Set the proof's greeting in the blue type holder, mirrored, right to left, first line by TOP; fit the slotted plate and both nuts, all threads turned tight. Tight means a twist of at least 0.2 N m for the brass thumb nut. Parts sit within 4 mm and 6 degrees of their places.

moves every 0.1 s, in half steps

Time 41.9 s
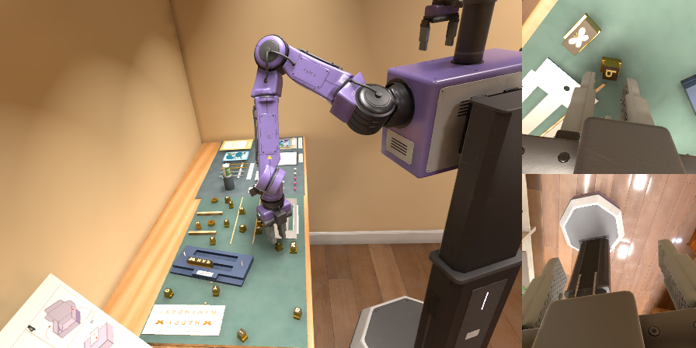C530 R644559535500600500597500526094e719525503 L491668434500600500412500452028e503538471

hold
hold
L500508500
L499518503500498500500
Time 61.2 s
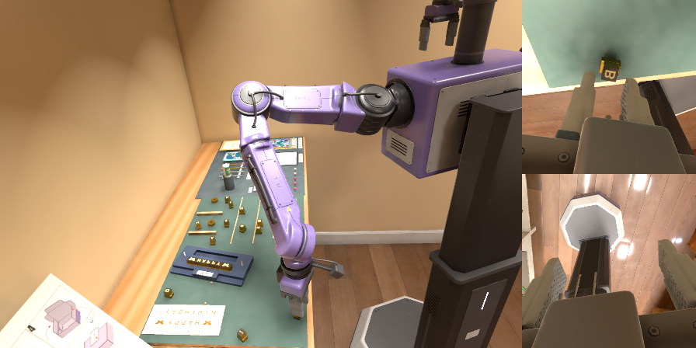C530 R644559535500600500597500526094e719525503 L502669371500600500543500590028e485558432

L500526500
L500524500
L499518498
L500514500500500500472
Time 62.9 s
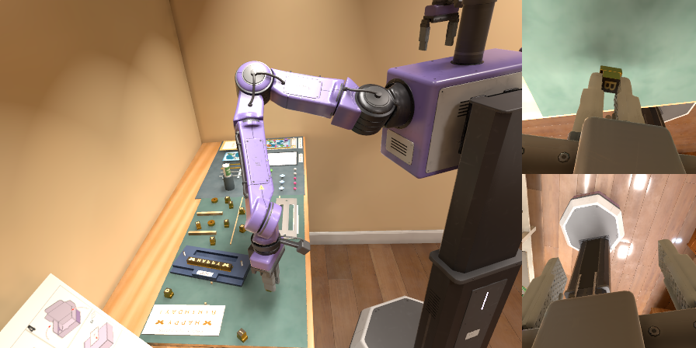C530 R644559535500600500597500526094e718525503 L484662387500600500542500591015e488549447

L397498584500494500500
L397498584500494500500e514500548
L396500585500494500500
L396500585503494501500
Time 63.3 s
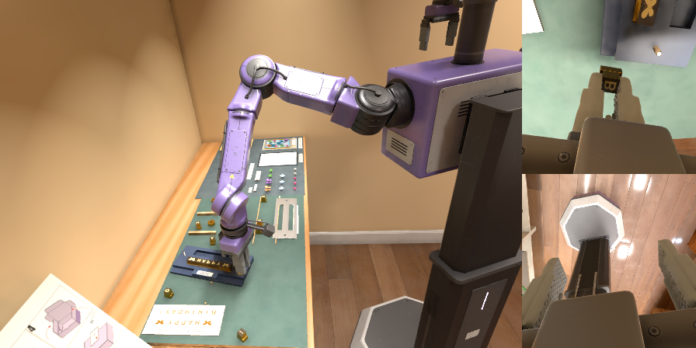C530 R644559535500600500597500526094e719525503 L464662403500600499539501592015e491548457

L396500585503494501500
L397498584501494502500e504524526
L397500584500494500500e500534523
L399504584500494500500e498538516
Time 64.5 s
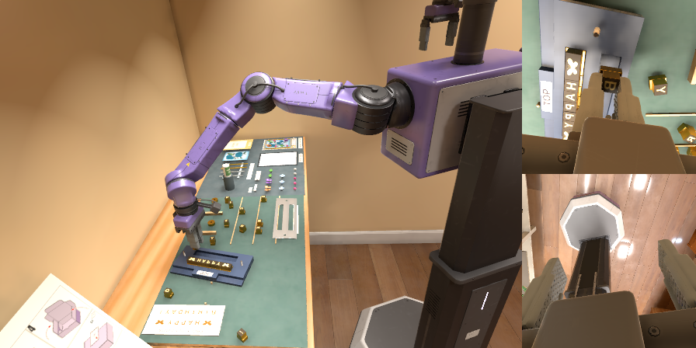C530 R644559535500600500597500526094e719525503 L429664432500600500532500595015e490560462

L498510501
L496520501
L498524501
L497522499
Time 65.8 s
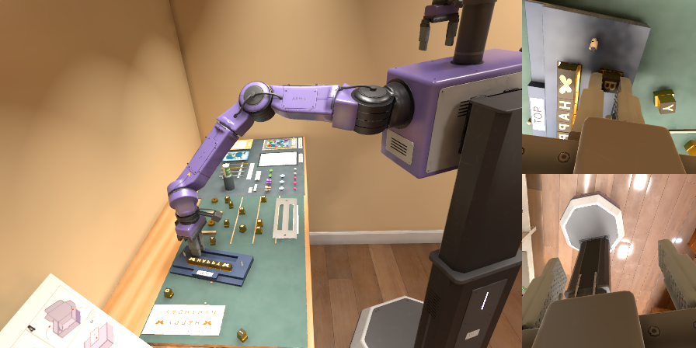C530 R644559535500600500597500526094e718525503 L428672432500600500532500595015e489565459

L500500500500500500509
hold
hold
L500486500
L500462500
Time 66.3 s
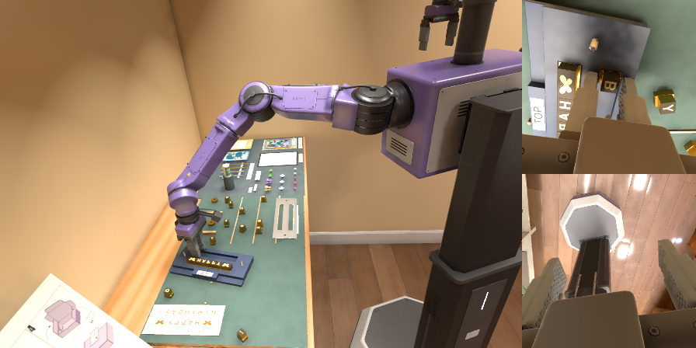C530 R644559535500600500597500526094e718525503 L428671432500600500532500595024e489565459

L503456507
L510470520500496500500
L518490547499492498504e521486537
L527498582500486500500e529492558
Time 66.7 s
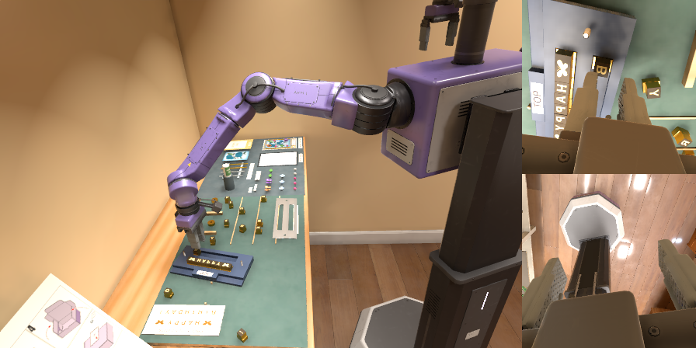C530 R644559535500600500597500526094e718525503 L430665435500600500530500595024e491560463

L538500610500484500500
L545500622500480500500
L546500624499480498500
L545500622499480498500e552492563
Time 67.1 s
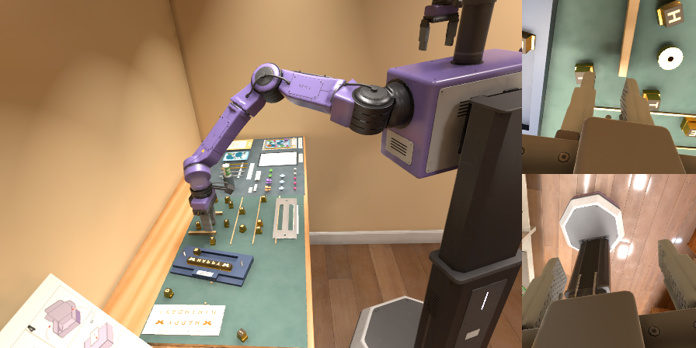C530 R644559536500600500597500526094e718525503 L437665457500600500518500598028e500557476

L543500623500480500500e551498560
L543500623500480500500e557502559
L543502623500480500500
L542508621502480499500
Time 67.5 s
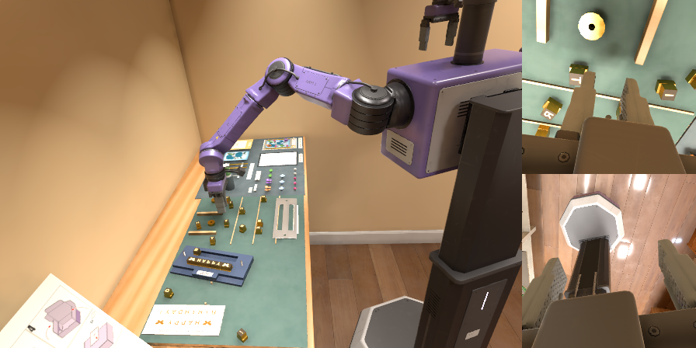C530 R644559535500600500597500526094e718526503 L446665480500600499505501600028e510557487

L536512604502482499500
L526514574502488499500
L513512540500494500500
L505506518
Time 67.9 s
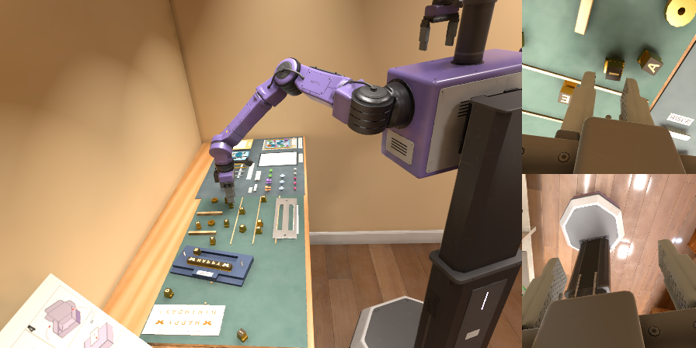C530 R644559536500600500597500526094e718526503 L451668496500600500496500600028e516559492

hold
hold
hold
L499510498
L499520498
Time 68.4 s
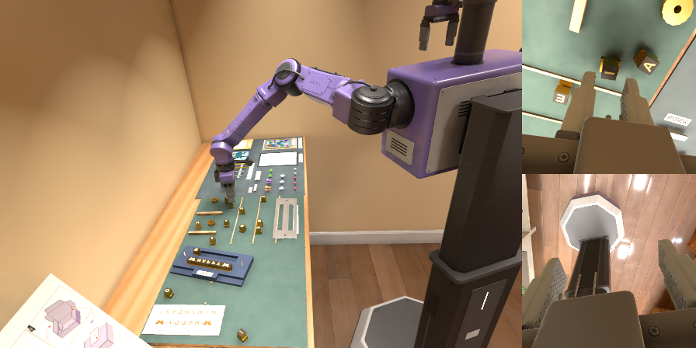C530 R644559535500600500597500526094e718526503 L451668496500600500496500600028e516560492

L499526498
L500524500
L501520502
L501512502500498500472e503514503
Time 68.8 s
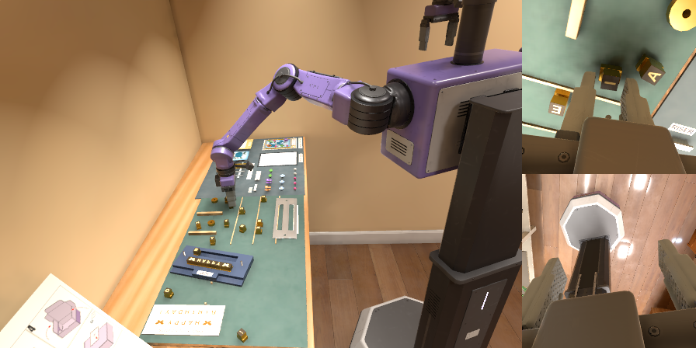C530 R644559535500600500597500526094e718526503 L451673496500600500496500600028e514563492

L500506500
hold
hold
L502498499
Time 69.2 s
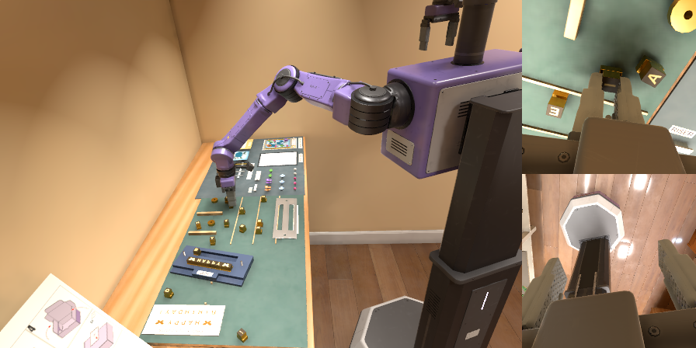C530 R644559535500600500597500526094e718526503 L451674496500600500495500600015e515564492

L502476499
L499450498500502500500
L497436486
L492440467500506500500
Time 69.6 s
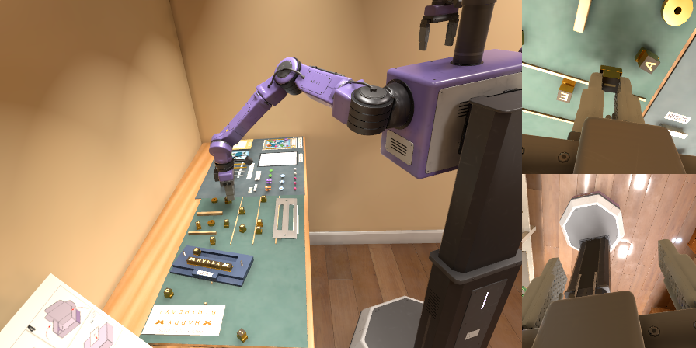C530 R644559536500600500597500526094e718526503 L451665495500600500496500600015e516558492

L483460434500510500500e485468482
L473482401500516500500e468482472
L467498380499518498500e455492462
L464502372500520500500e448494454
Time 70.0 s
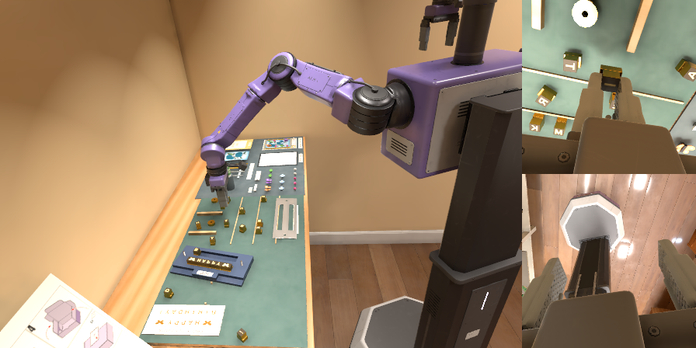C530 R644559535500600500597500526094e718526503 L446662477500600500507500600016e511553487

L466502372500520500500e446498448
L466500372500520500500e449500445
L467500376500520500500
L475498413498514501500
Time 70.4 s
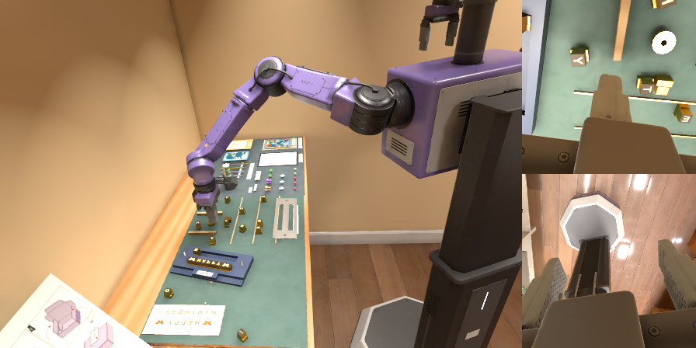C530 R644559535500600500597500526094e719526503 L439662453500600500519499598000e501553477

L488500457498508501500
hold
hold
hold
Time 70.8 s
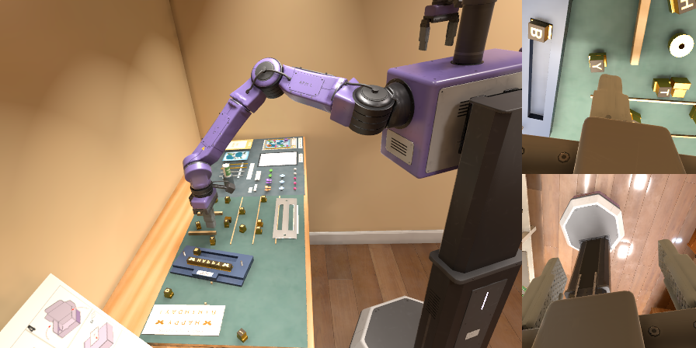C530 R644559536500600500597500526094e718526503 L438662450500600500522500598000e499554474

hold
hold
L499500498500500500520
L503500501500498500500
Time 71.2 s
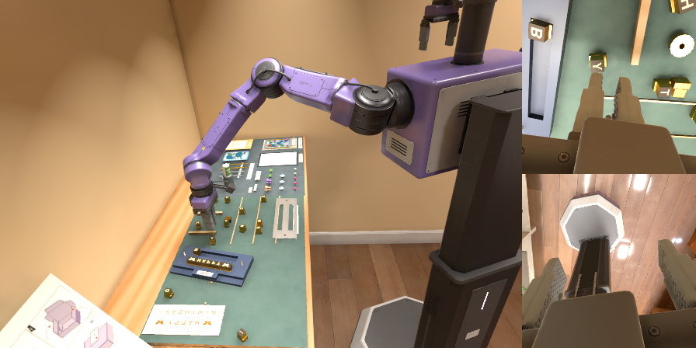C530 R644559535500600500597500526094e718525503 L438662450500600500522500598020e499554474

L516500502500488500500
L536500505500472500500
L573498511500440500500
L606498515500412500500e550458541
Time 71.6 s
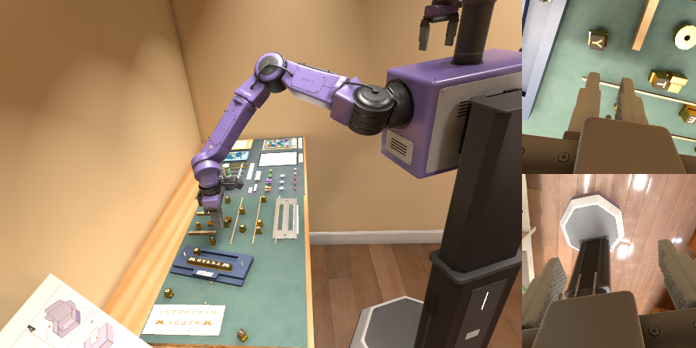C530 R643559535500600500597500526094e718525503 L447662452500600500496500600020e502551477

L631498518500394500500e563452547
L639502517500388500500e562452538
L639512517500386500500e553458527
L632526515499392498500e538470515
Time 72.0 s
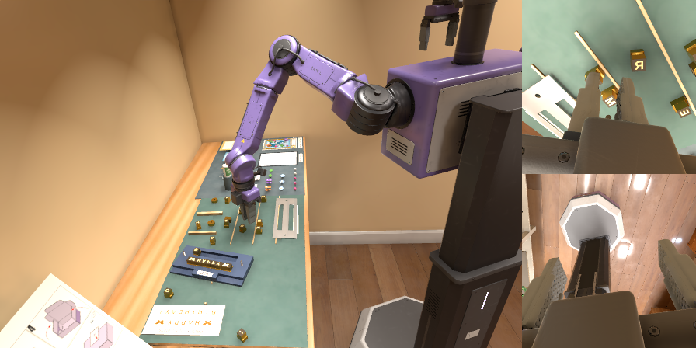C530 R644559536500600500597500526094e718525503 L473663455499600500430499572020e513542484

L602532510499418498500e518486508
L567530506501446497500e503496501
L531518503502474499500
L511508502
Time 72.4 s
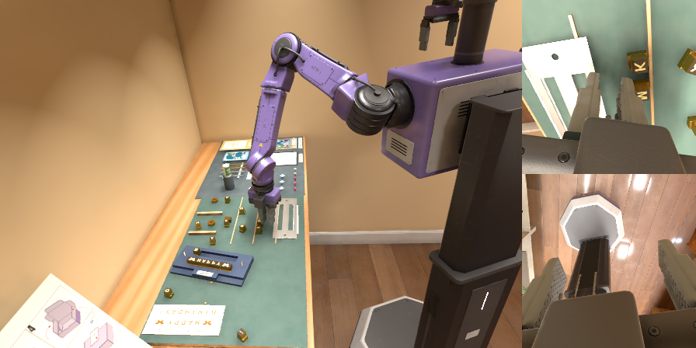C530 R644559535500600500597500526094e718526503 L485668456500600500411500545020e515540485

hold
hold
L500490500499500498508
L501482502499502498500
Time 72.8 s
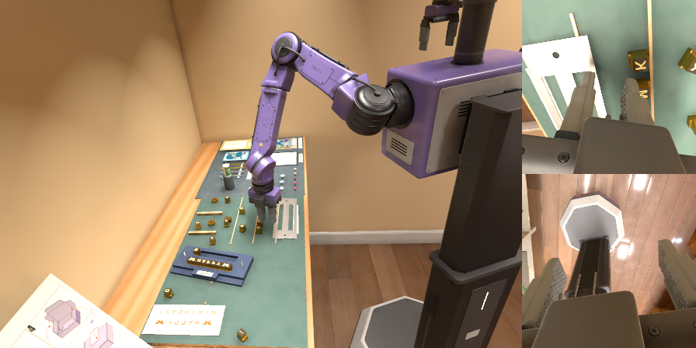C530 R644559535500600500597500526094e718526503 L485667456500600500411500545028e515540485

L508482510499506498500
L521492520500514500500
L543498546500528500500
L562500566500540500500e560486533
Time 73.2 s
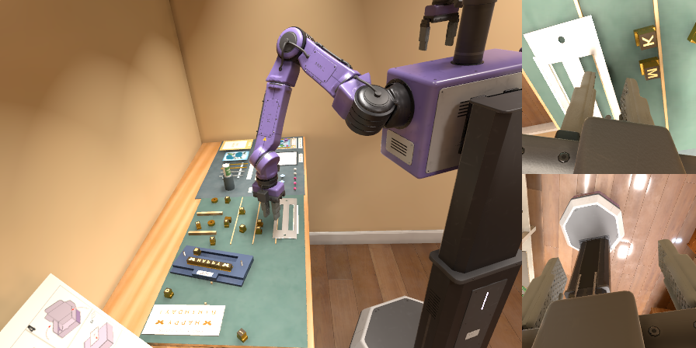C530 R644559535500600500597500526094e718526503 L490665462500600500417500556028e519537486

L576504580500548500500e575490538
L576510580500548500500
L560514562500538500500
L537514541500524500500
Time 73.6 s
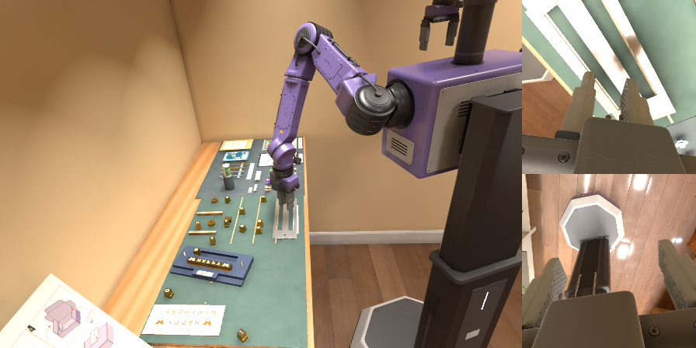C530 R644559536500600500597500526094e718526503 L503667475500600499435500576028e532536492

L517510517
hold
hold
hold
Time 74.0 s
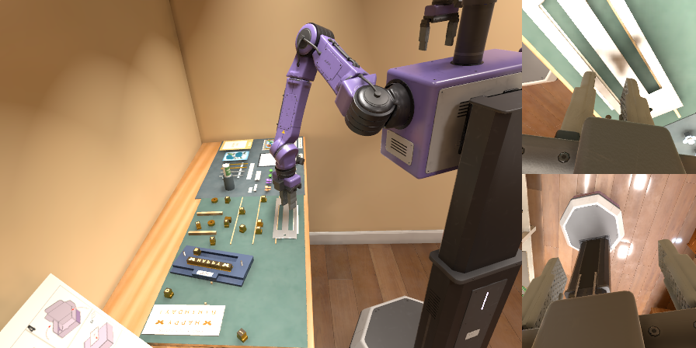C530 R644559535500600500597500526094e718526503 L504668476500600499438501578028e534536493

hold
L501488502
L499480498
L495482487
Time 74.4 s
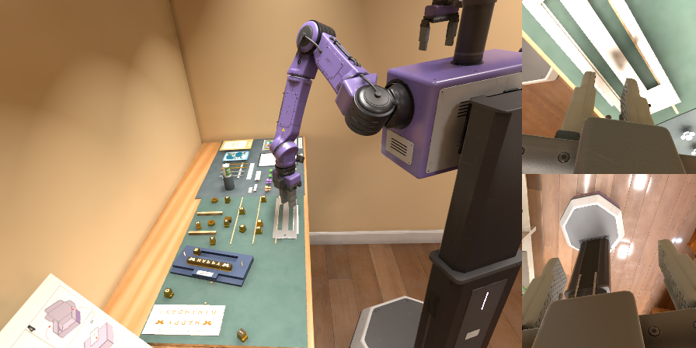C530 R644559535500600500597500526094e718526503 L504666476500600500437500578028e534535493

L490490468e490498495
L479498433500498500500e467508491
L468500401500496500500e446518487
L462502380e430524480
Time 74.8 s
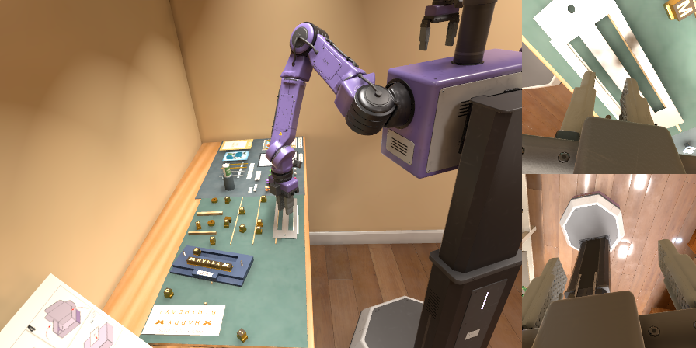C530 R644559536500600500597500526094e719526503 L500665463500600500436500577028e529535491

L457500373500496500500e423530474
L459500372500494500500e421536468
L459500372e420538460
L459500372500494500500e419540452
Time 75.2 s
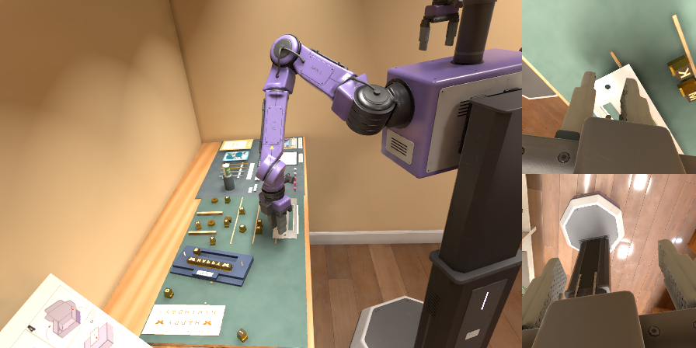C530 R644559535500600500597500526094e719525503 L492665439501600500434500575028e514541485

L459500372498494501500e423542444
L459500372498494501500e427542438
L459500372e431542432
L459500372499496503500e435542426
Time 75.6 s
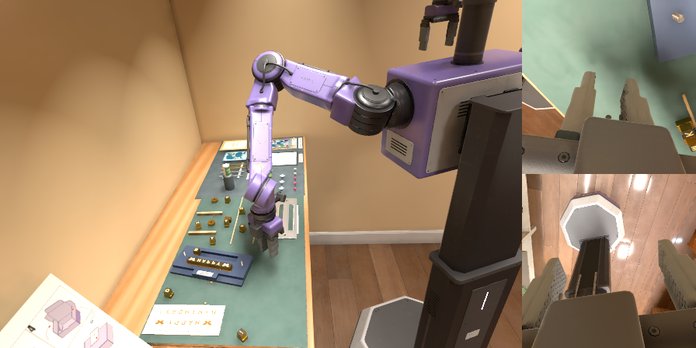C530 R644559535500600500597500526094e719526503 L484665415501600500432500573028e500549473

L457500373501494502500e441540418
L459500372500494500500e447542411
L459500372500494500500e455540410
L459498372498494501500e462540407
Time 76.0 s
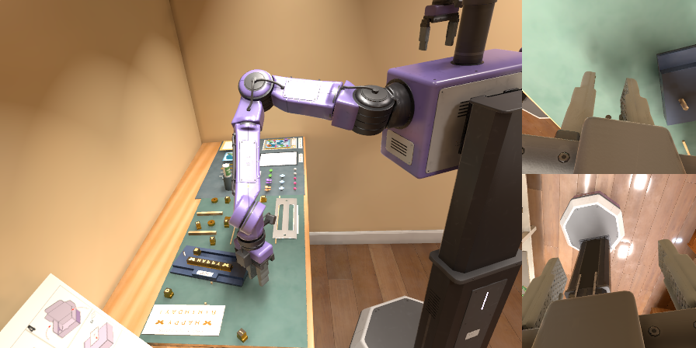C530 R644559535500600500597500526094e718526503 L476665391501600500429500570028e489557457

L459500372e470538405
L458504375498496501500e476538400
L463510381498496501500e484538397
L471514408499496503500e493530419
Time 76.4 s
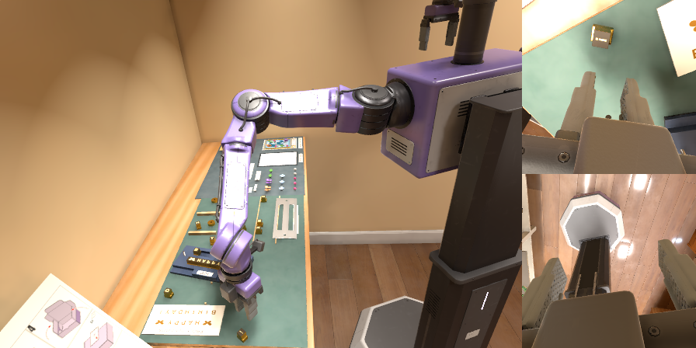C530 R644559535500600500597500526094e719525503 L469666367501600500427501568028e484564438

L480514441499496503500
L488510475
hold
hold
